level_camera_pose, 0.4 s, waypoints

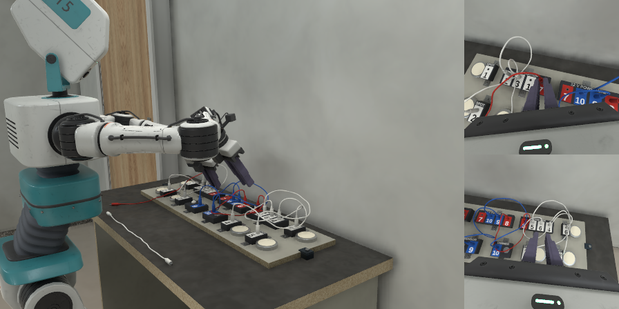R 36 374 1342, 48 82 31, 56 -2 -83, 18. L -79 476 1672, 30 82 49, 84 2 -54, 10. Base. Camera 554, -1 21 98, 100 3 0
R509593586548582531556498417018 L480619668530582549584502446010 B500500500

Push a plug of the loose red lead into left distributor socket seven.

R509594586549581531556498417018 L480621668530582549584502446000
